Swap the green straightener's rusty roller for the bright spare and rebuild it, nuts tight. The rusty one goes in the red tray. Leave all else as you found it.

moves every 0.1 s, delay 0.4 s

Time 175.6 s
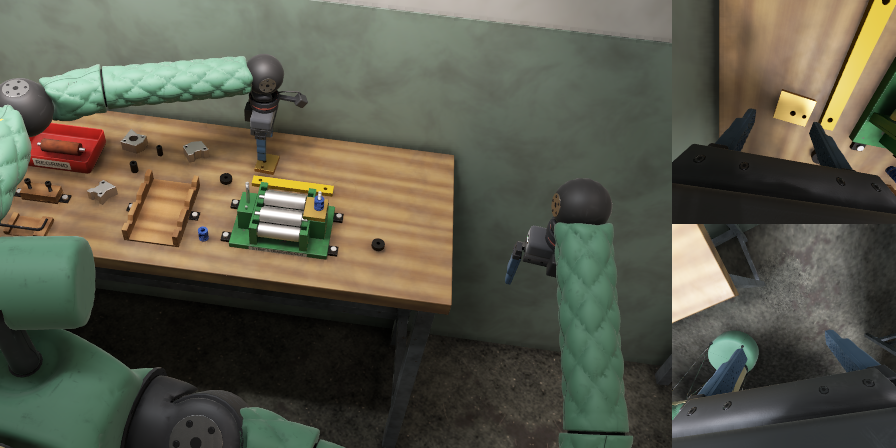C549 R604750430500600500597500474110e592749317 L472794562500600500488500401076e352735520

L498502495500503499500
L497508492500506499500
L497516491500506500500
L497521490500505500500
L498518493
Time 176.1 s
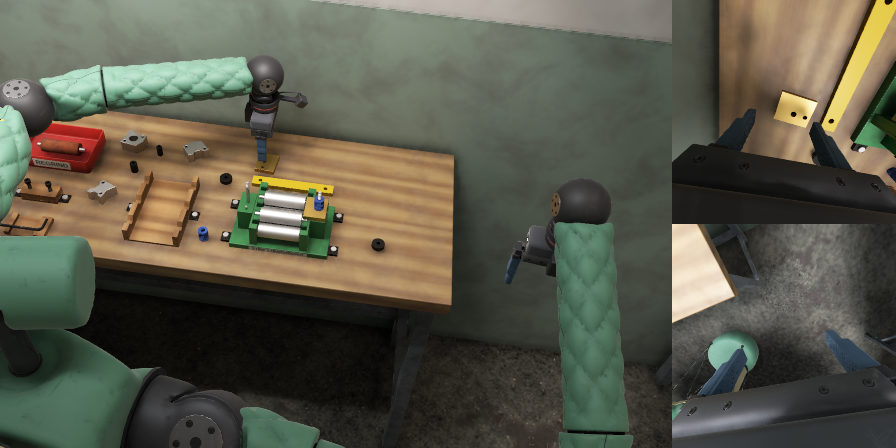C549 R604750430500600500597500474110e592749317 L472795562500600500487500401076e352735521

L498511497
L499504499
hold
hold
L499498499500500500460
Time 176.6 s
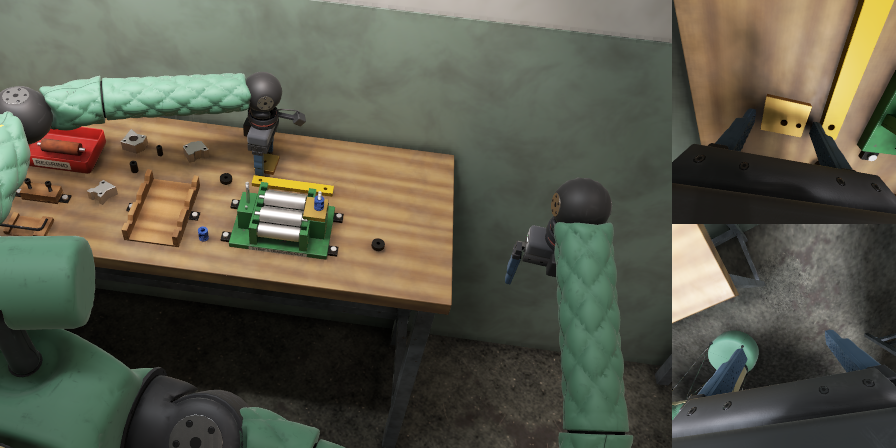C549 R604750430500600500597500474110e592749317 L471804559500600500479500402076e350741521

L499498499500500500460
L499499499500500500460
L499499500500500500460
L499499499500500500460e508501499
L499499499500500500490e508500499
L499499499500500500490
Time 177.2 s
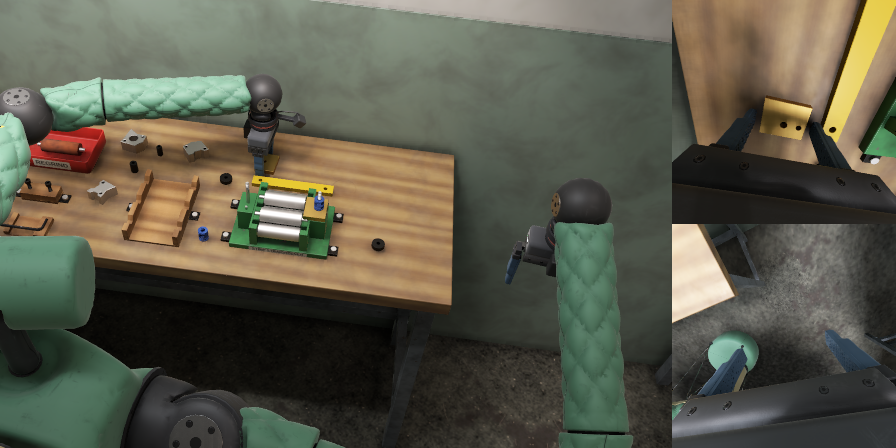C549 R604750430500600500597500474110e592749317 L472805558500600500479500402063e350741521

L499499499500500500490
hold
hold
hold
hold
L498491499
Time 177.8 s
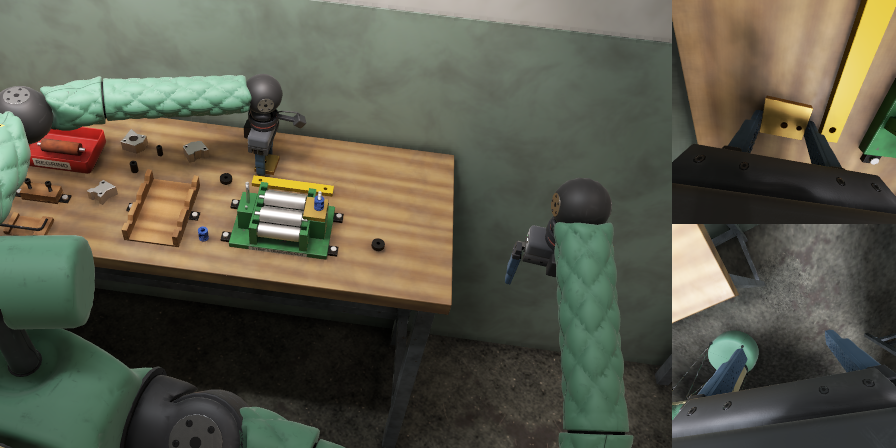C549 R604750430500600500597500474110e592749317 L472805558500600500479500402058e350740521

L498483496
L497470487
L495459476501499499500e497482499
L492456469e496479499
L491458464500498500500e495480498
L492461461499498500500e496482498
L492463459499498500500e498484498
L491466458499498500500e498485498
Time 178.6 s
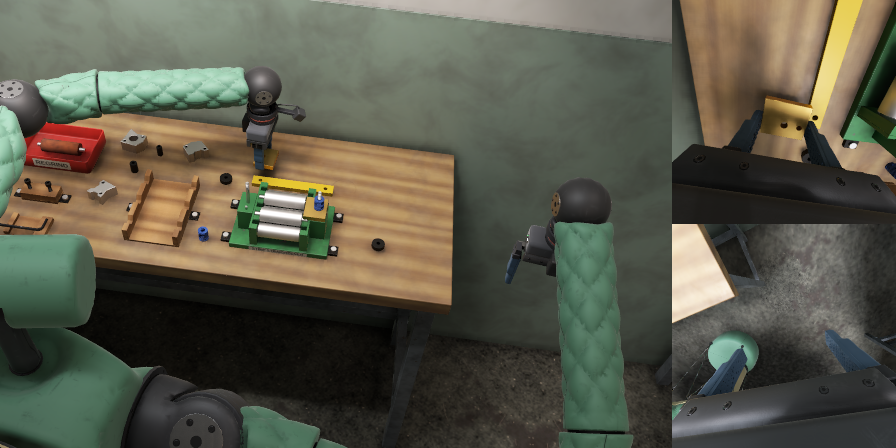C549 R604750430500600500597500474110e592749317 L471794553500600500480500402058e347735521

L490468456500498500500e499486498
L490470455500498500500e500485497
L491475455499498500500e502486497
L492487463499498500500
L494497473
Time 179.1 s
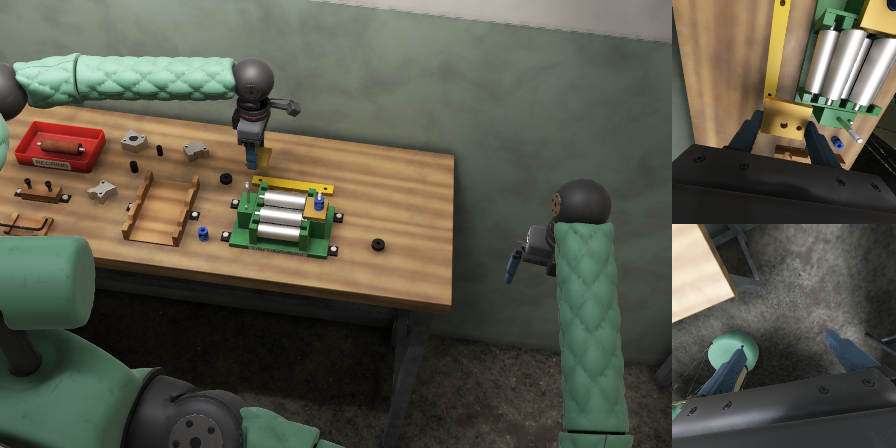C549 R604750430500600500597500474110e592749317 L468775532500600500483501401058e341723519

L496505485
L498507494500499500500
L499505499
L499502499
L499500499
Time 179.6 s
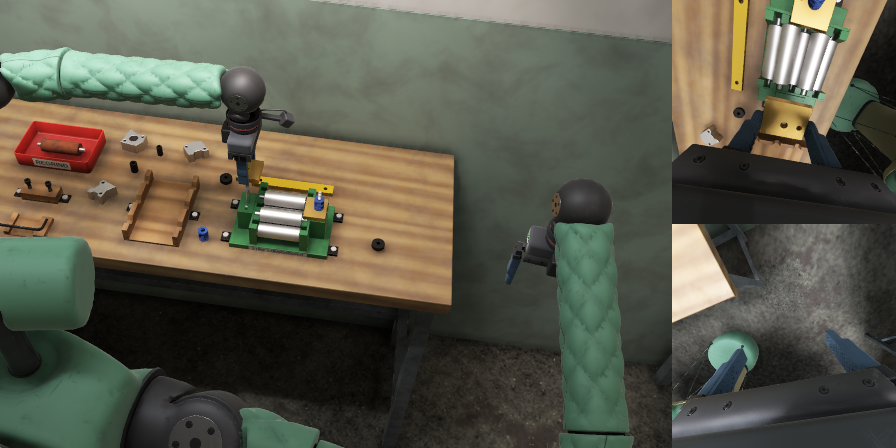C549 R604750430500600500597500474110e592749317 L466766511500600501486501401058e339717518

hold
hold
hold
L498499499
L498501499499500500500
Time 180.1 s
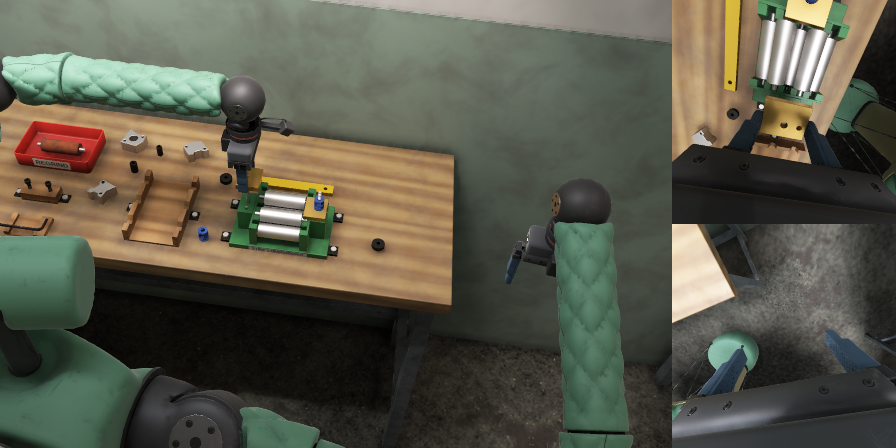C549 R604750430500600500597500474110e592749317 L465769510500600501487501401058e339719518

L499503499
L499504499
L499507499
L499510499
L498510499
L498508499
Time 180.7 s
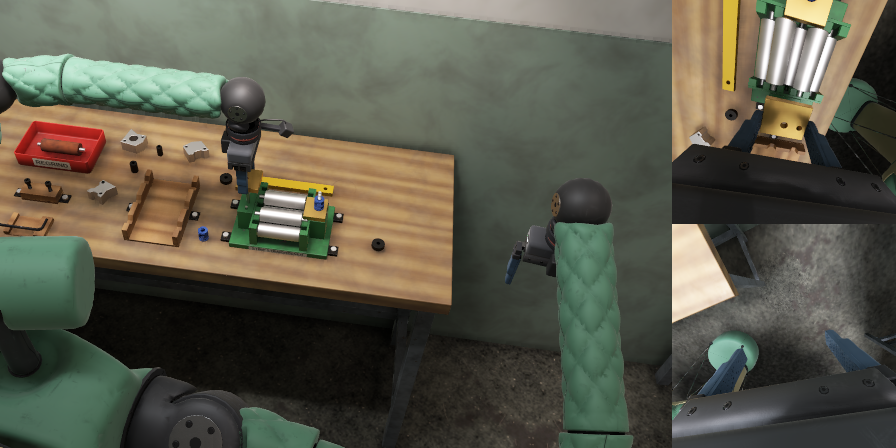C549 R604750430500600500597500474110e592749317 L465771510500600500487500401058e339720518

hold
L499501499
hold
hold
L499500500
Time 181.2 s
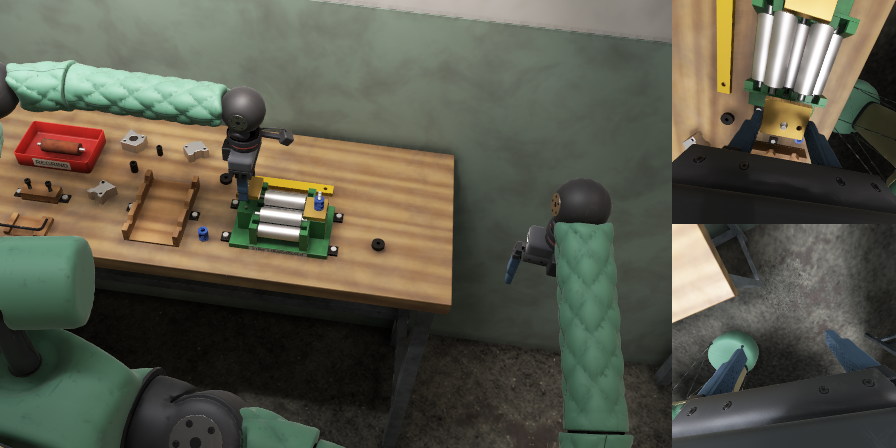C549 R604750430500600500597500474110e592749317 L465776510500600500487500401058e339723519

L500499501
hold
L499499500
hold
L498499499
hold
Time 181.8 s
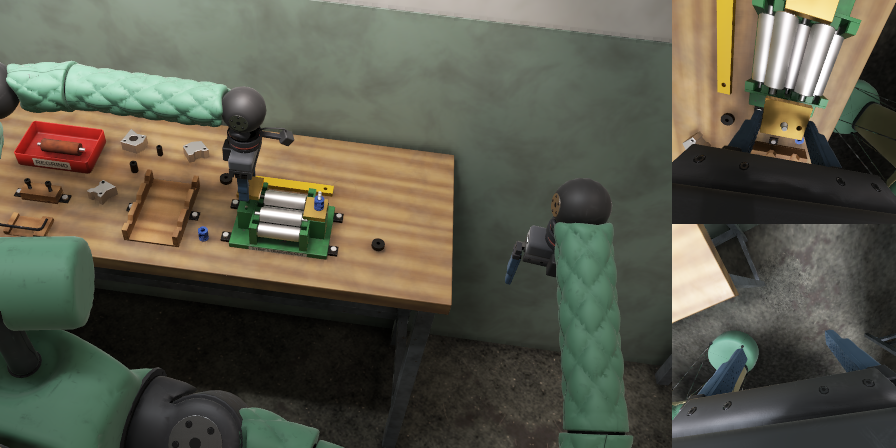C549 R604750430500600500597500474110e592749317 L466776510500600499487499401058e339723519

hold
hold
L498504499e505501500
L498512499
L499515499
L499514499
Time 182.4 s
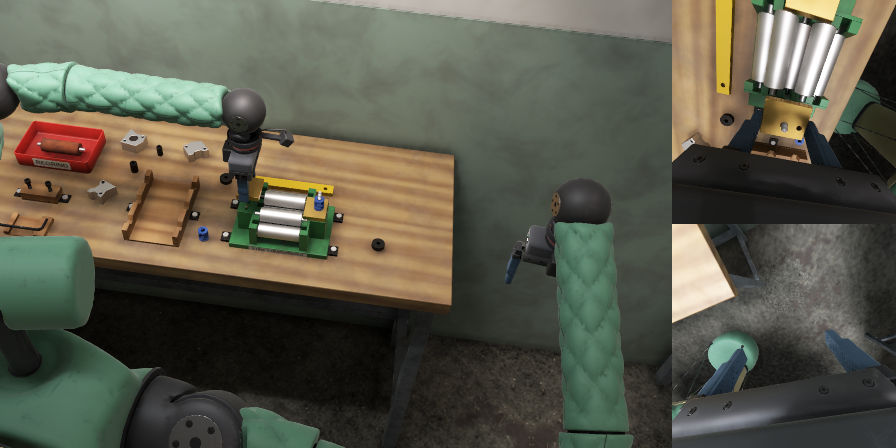C549 R604750430500600500597500474110e592749317 L466777510500600500487500401058e339724519

L499510499
L498506499
L498503499
L499502499
L499501499
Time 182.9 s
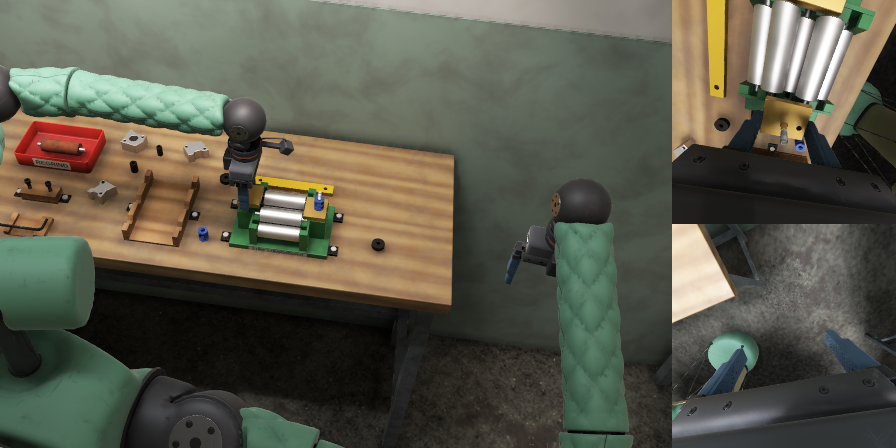C549 R604750430500600500597500474110e592749317 L466783510500600500487500401058e339726520

hold
hold
L499499499500500500518
hold
hold
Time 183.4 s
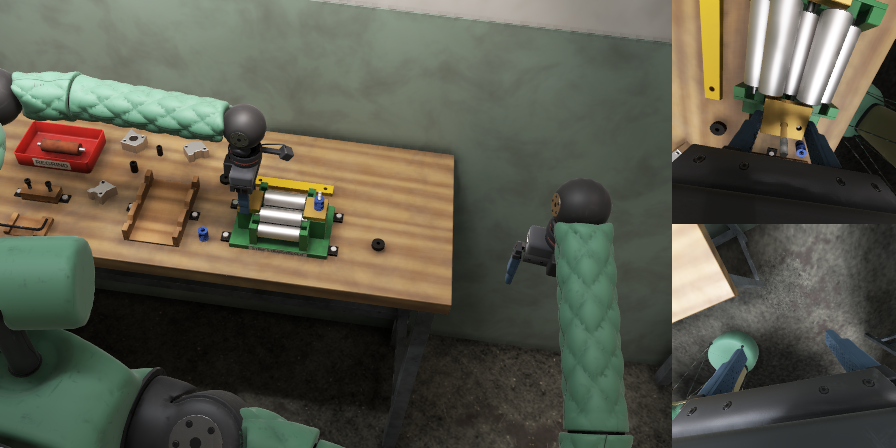C549 R604750430500600500597500474110e592749317 L466787510500600500487500401058e339728520

hold
hold
L498498500
hold
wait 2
L499492499
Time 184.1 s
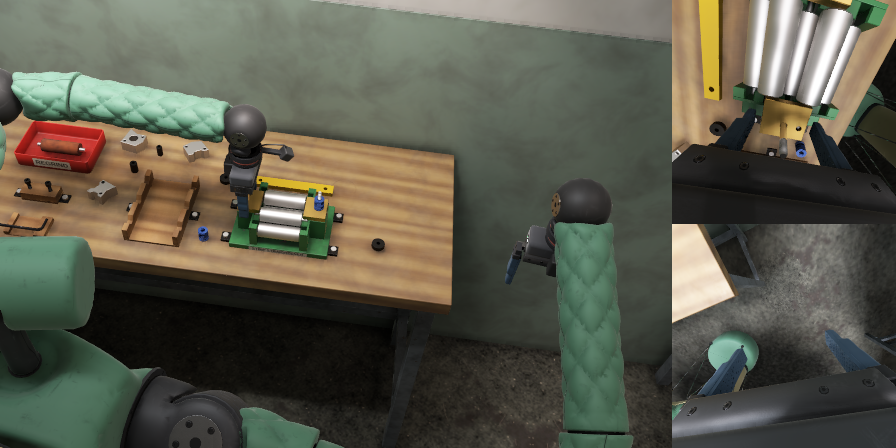C549 R604750430500600500597500474110e592749317 L466787510500600500487500401076e339728520

L499483499500500500466
L496470498
L491461496e497481497
L478466491
L466478486
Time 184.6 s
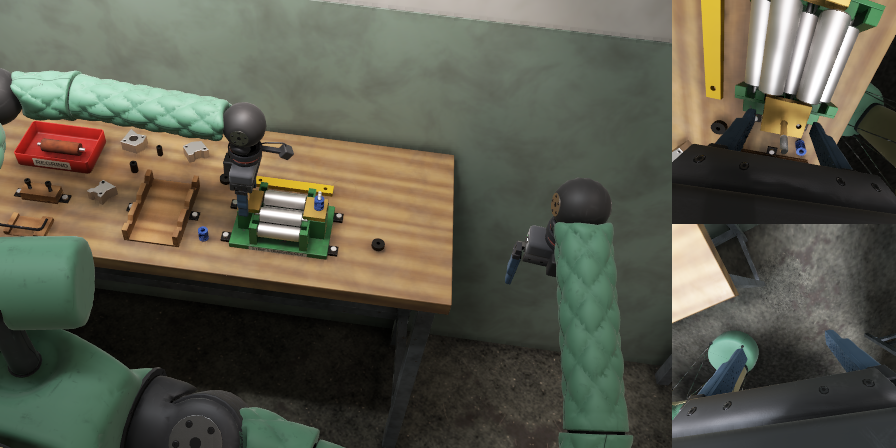C549 R604750430500600500597500474110e592749317 L466785510500600500487500401076e339728520

L460500484
L461519484
L467531486500500500500e476517501
L473535488e481518501
L482530492e490516501
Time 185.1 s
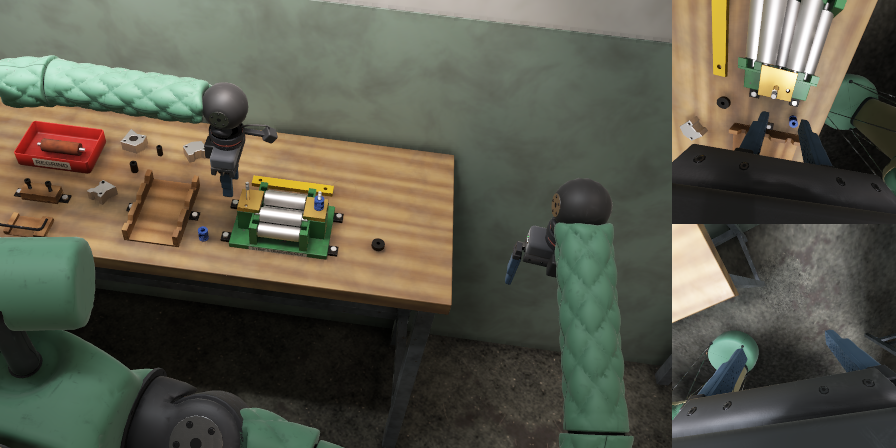C549 R604750430500600500597500474110e592749317 L455771505500600500487500401042e331720518

L489523495
L495516497
L498510498
L499505500
L499502500
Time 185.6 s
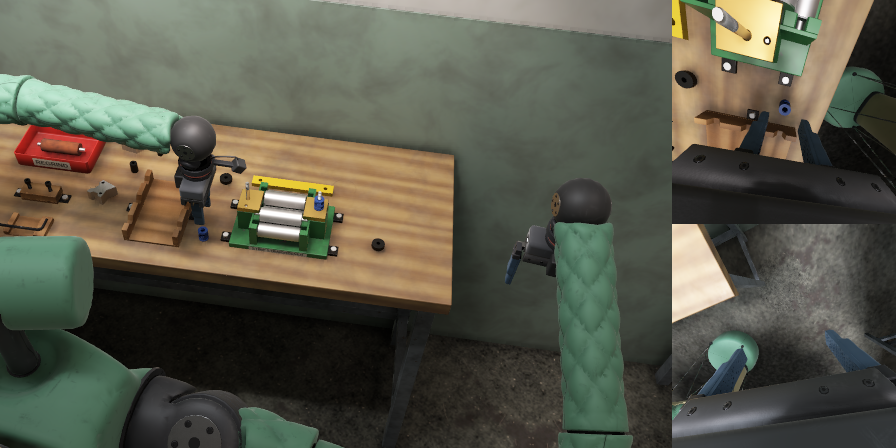C549 R604750430500600500597500474110e592749317 L442787499500600500487500401042e317727517

L498501500
L499500499
hold
L499499499
hold
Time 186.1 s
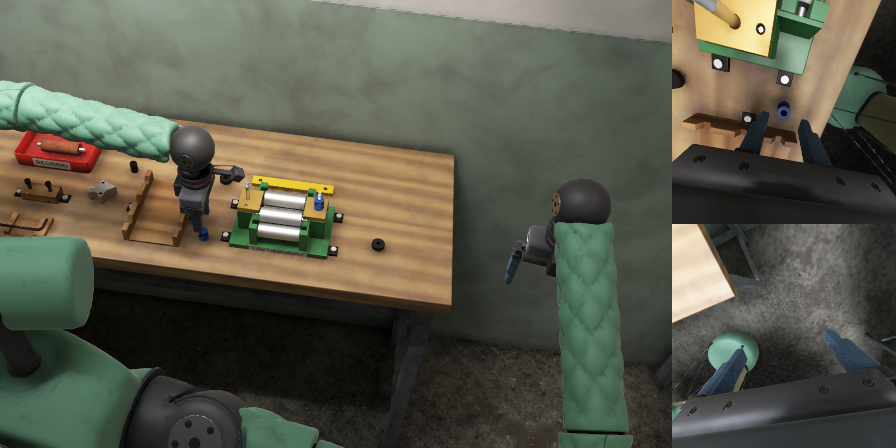C549 R604750430500600500597500474110e592749317 L441791498500600500487500401042e316730517

hold
L499504499
L499511499
L499520500
L499524500
L499519500
L499511499
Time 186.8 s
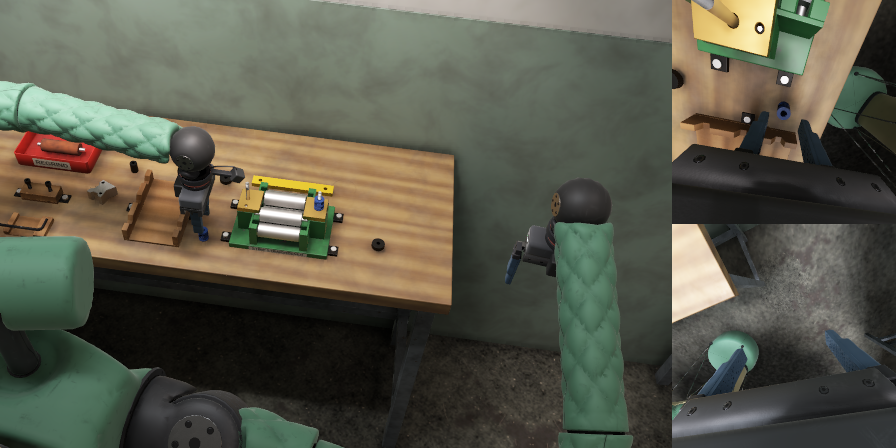C549 R604750430500600500597500474110e592749317 L441792498500600500487500401042e316731517

L498504499
hold
hold
L499499500500500500460
L499499500500500500460
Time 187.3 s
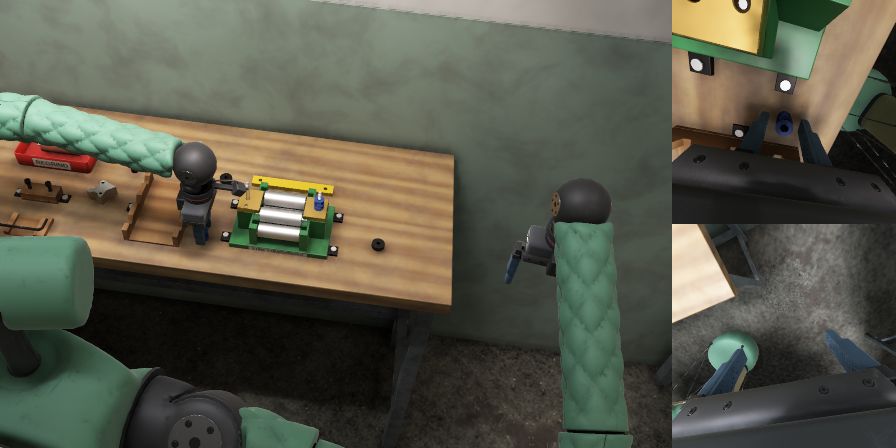C549 R604750430500600500597500474110e592749317 L441803498500600500487500401042e317737518

L499499499500500500460
L499498499500500500470
hold
hold
hold
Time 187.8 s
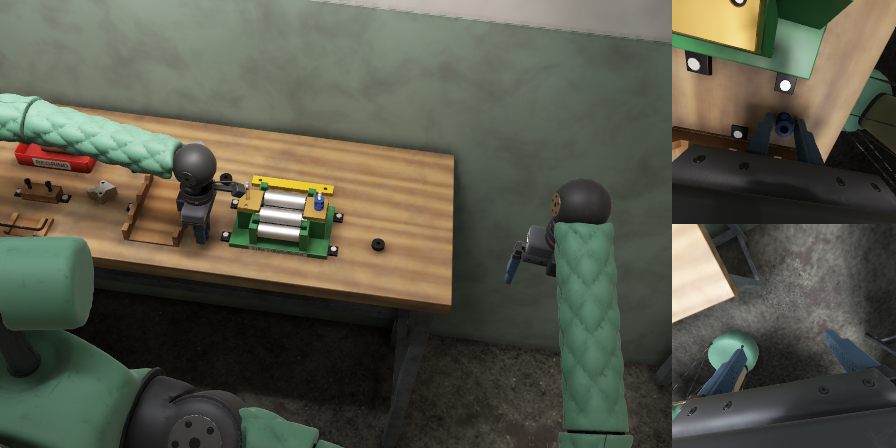C549 R604750430500600500597500474110e592749317 L441803498500600500487500401021e317737518

hold
L499491499e504494500
L499482499
L499469499
L500459500
L508453504
L516451507e518477500
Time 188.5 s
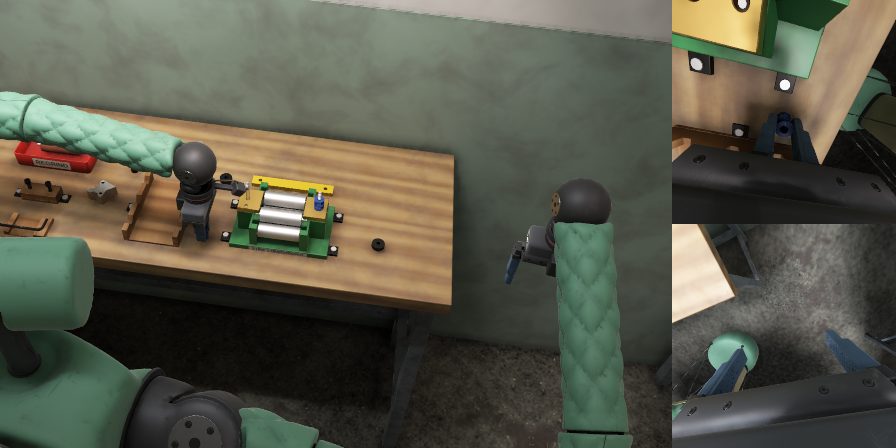C549 R604750430500600500597500474110e592749317 L441801498500600500487500401021e317736518

L524455509e527476500
L531456512e533479500
L535462514e538482499
L535469515
L530481513
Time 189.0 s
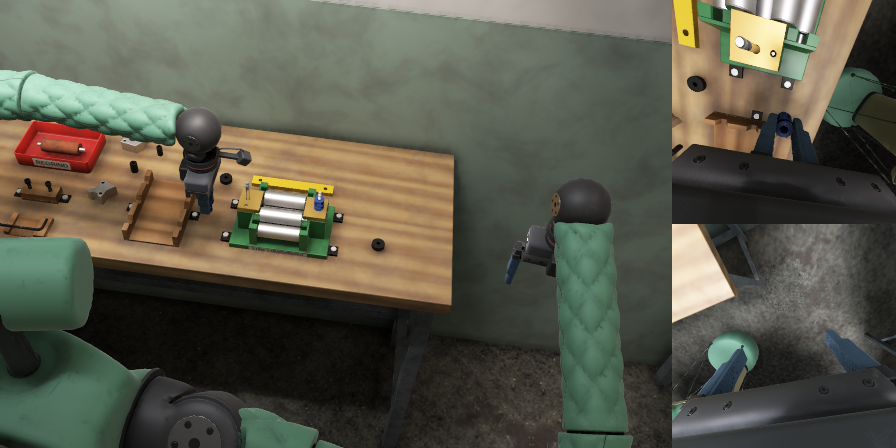C549 R604750430500600500597500474110e592749317 L446779501500600500487500401021e320726517

L522496509
L511506505
L503509501
L498507500
L498504499
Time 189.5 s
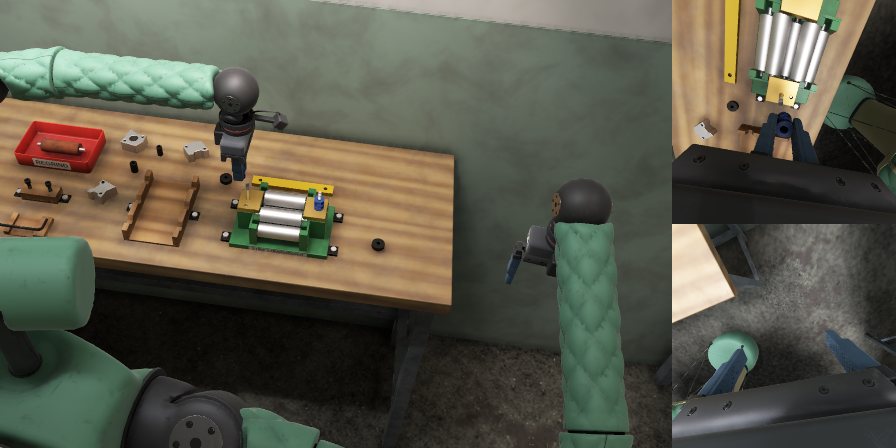C549 R604750430500600500597500474110e592749317 L463764509499600499487499401021e336716517

hold
L499500499
hold
hold
hold
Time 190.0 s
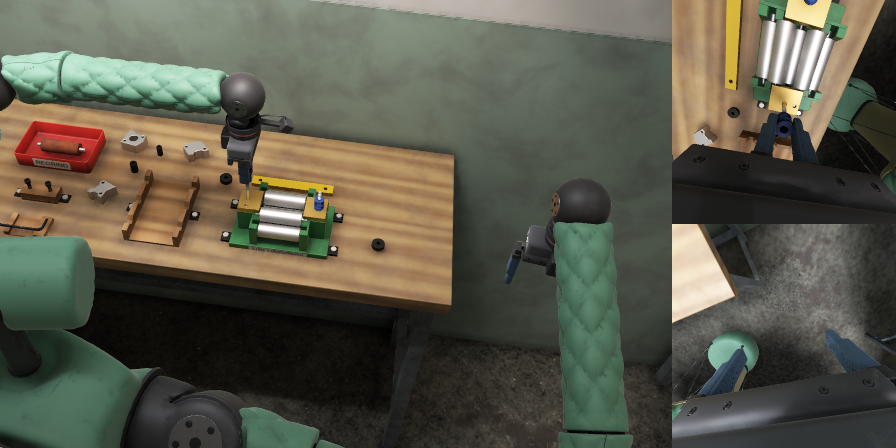C549 R604750430500600500597500474110e592749317 L465768510500600500487500401021e339718518

L499499499
L499500499
L499503499
L499506500
L498513500
L498519499500500499500e504511502
L499521499
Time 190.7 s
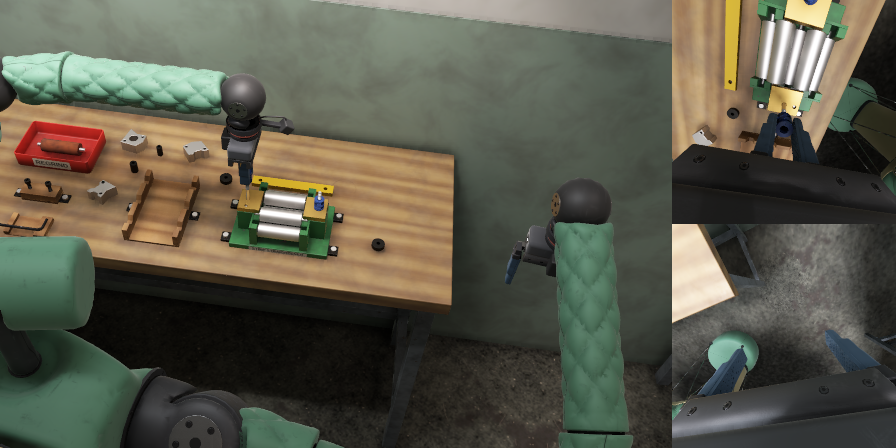C549 R604750430500600500597500474110e592749317 L466768510500600500487500401021e339719518

L499520499
L499516499
L499509499
L498503499
L498500499
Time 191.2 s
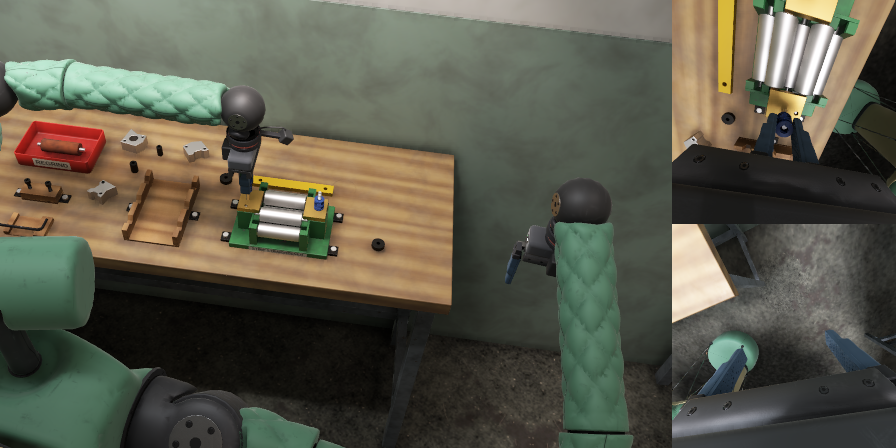C549 R604750430500600500597500474110e592749317 L465777510500600500487500401021e339723519

hold
hold
L499499500500500500521
hold
hold
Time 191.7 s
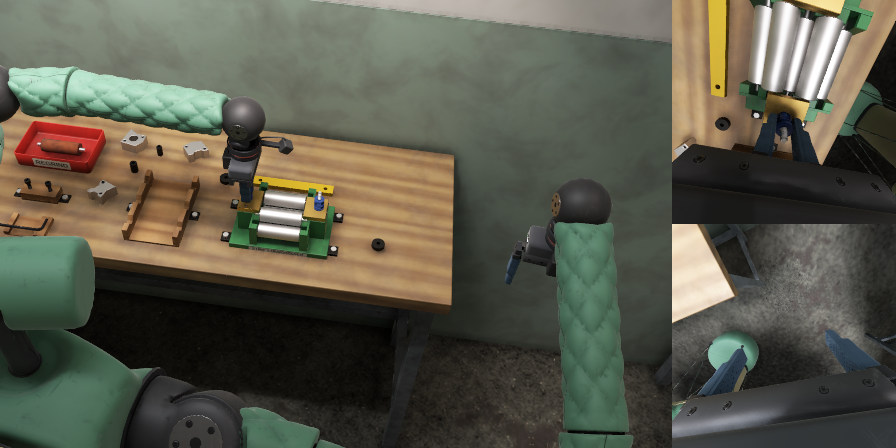C549 R604750430500600500597500474110e592749317 L465782510500600500487500401021e339726519

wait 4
L499498499
hold
hold
L499490499500500500504
L499480500
L501464502e507483497
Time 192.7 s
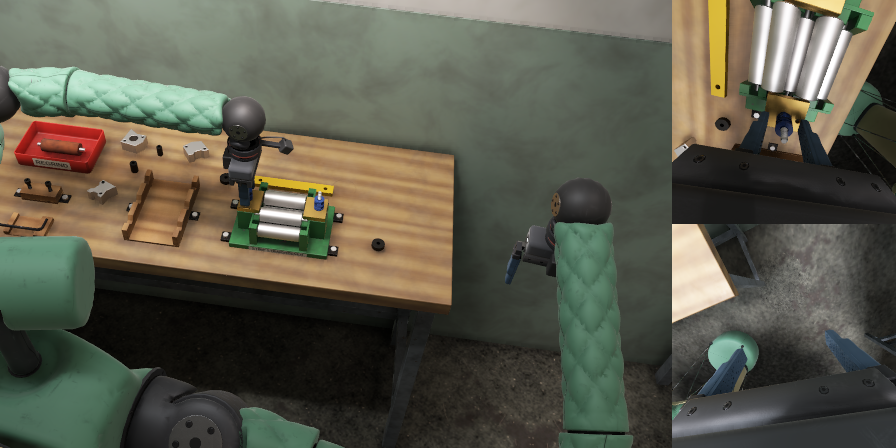C549 R604750430500600500597500474110e592749317 L466782510500600500487500401042e339726519

L504453505e511476495
L512452513
L520462523
L527488530
L530513534
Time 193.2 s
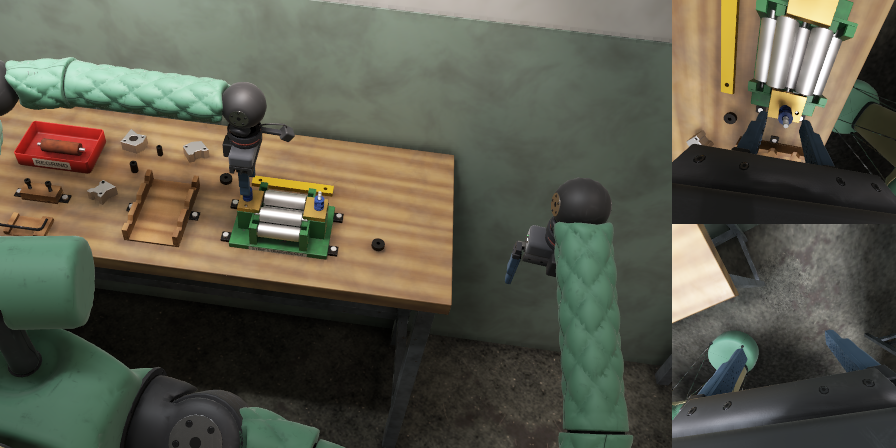C549 R604750430500600500597500474110e592749317 L466771511500600500487500401046e339721519

L528532532e534518500
L525540529
L521544525
L519547521
L514544516e523528500
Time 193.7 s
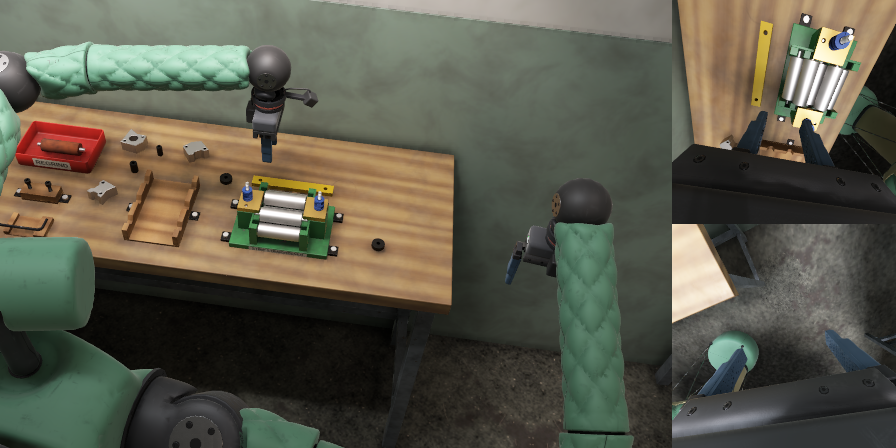C549 R604750430500600500597500474110e592749317 L479764526500600499487499401046e351717518

L509536510e517520499
L504525505
L501515501
L499508499
L498505499
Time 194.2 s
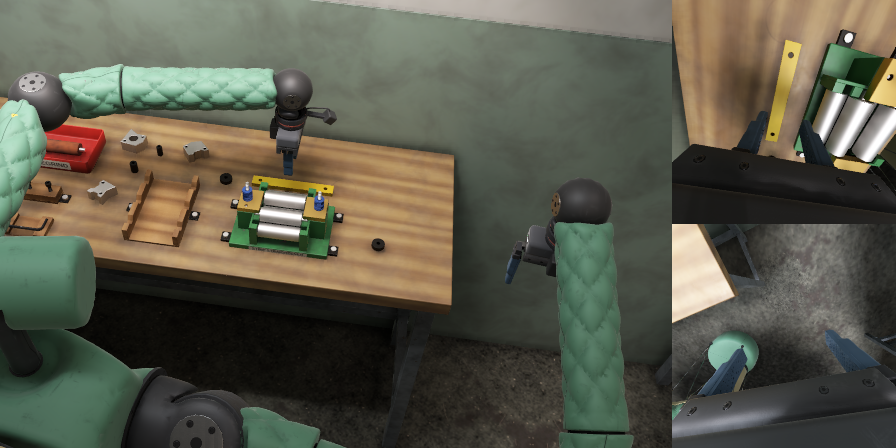C549 R604750430500600500597500474110e592749317 L488787539500600499487499401046e362729519

hold
L499501499
hold
hold
hold
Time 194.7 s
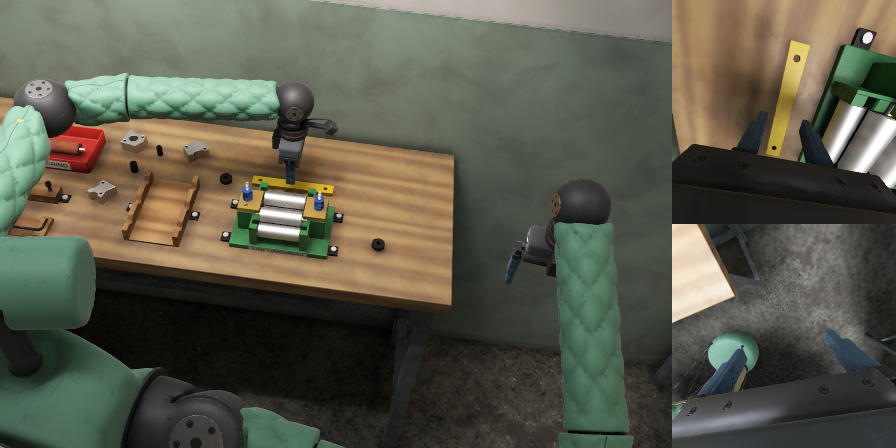C549 R604750430500600500597500474110e592749317 L489794540500600500487500401046e364734519

L499503499
L499509500
L499517500
L499520500
L500517499
L500510499
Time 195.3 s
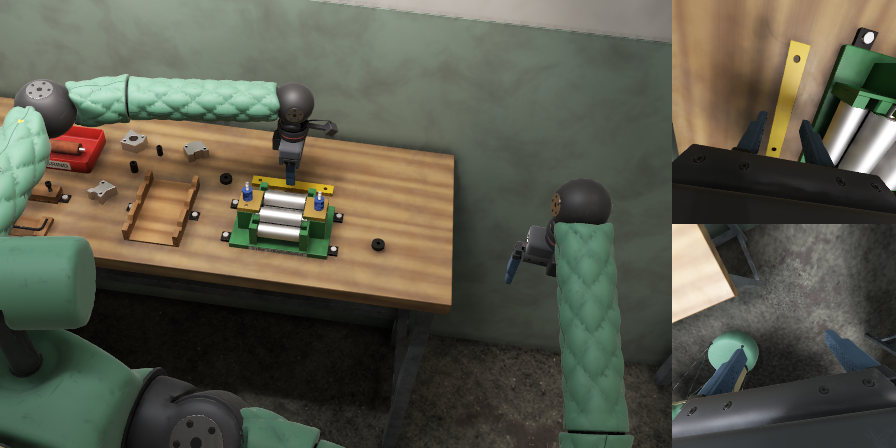C549 R604750430500600500597500474110e592749317 L489795540500600500487500401046e364734519

L499503499
hold
L498498499501500500460
L498498500501500500460
L499498500500500500460e507499498
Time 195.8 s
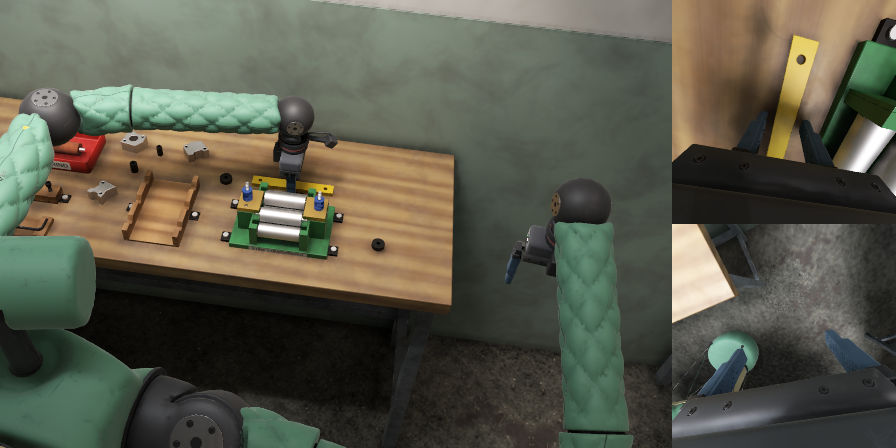C549 R604750430500600500597500474110e592749317 L490805540500600500487500401046e364740520

Le507499498
hold
hold
hold
L499491498
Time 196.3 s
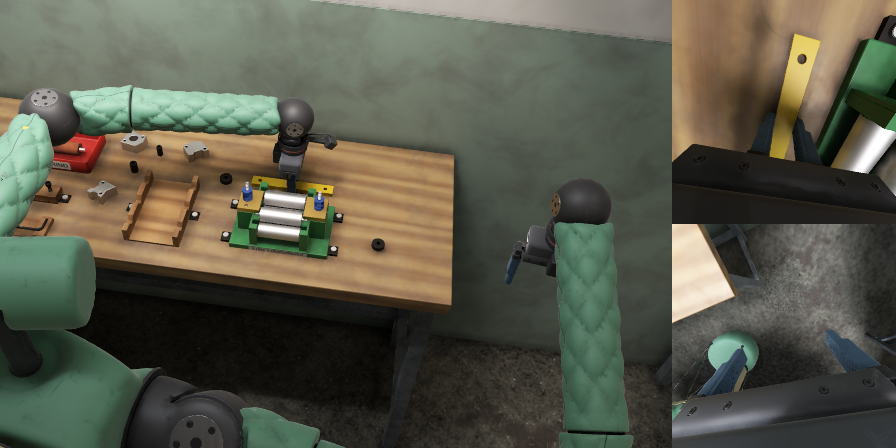C549 R604750430500600500597500474110e592749317 L490805540500600500487500401026e364739520

L498482496
L497468490
L495456483
L494450476e501479498
L493452471e501477497
L493455468e501479497
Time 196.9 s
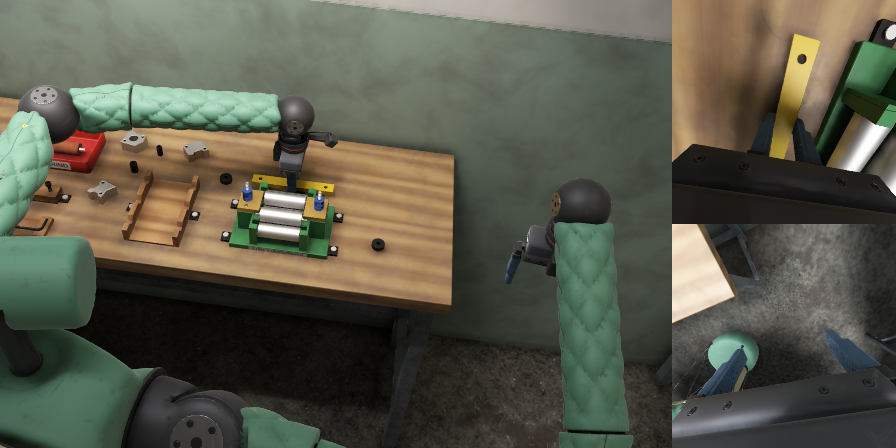C549 R604750430500600500597500474110e592749317 L490802539500600500487500401026e364737519

L492457465e503479496
L492460464e502480496
L492465463e503484496
L493478468e504490497
L494492475
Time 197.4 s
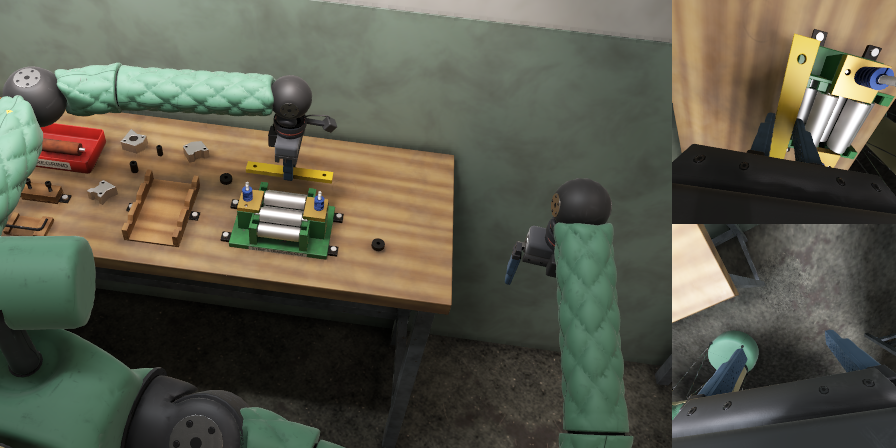C549 R604750430500600500597500474110e592749317 L488779526500600500487500401026e361725519

L496502486
L498506495
L499505499
L499502499
hold
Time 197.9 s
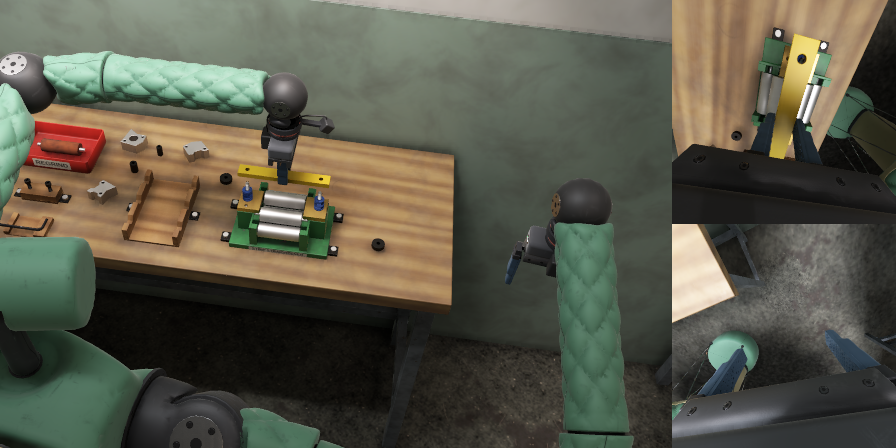C549 R604750430500600500597500474110e592749317 L485766509500600501487500401026e359717517

L498498499
hold
hold
L499497500
hold
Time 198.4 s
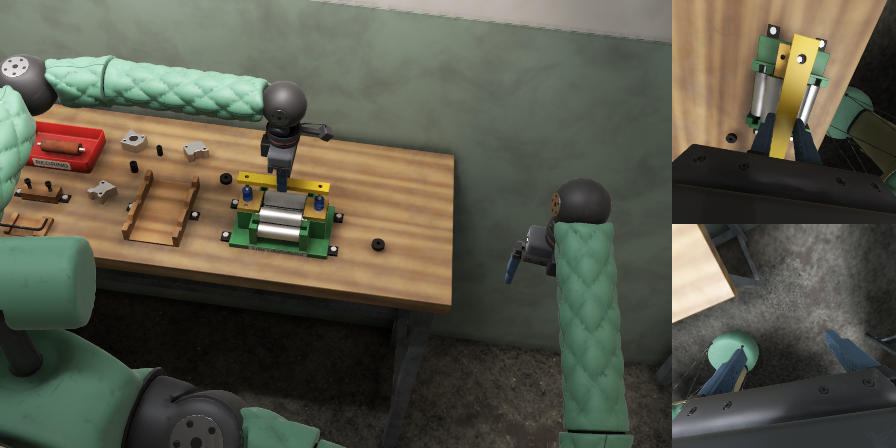C549 R604750430500600500597500474110e592749317 L485769508500600500487500401026e359718517

L499497499
L499498499
L499500499
L499502499
L498504499
L498507499
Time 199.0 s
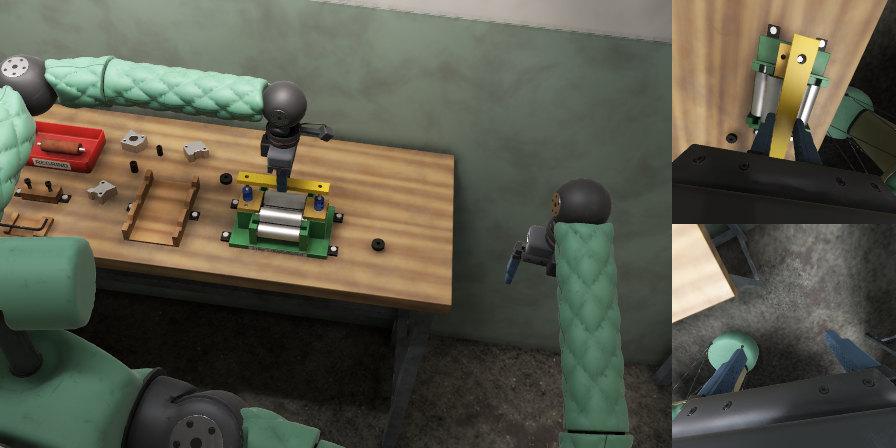C549 R604750430500600500597500474110e592749317 L485770508500600500487500401026e359719517

L498509499
L499508499
L499505500
L499501499
hold
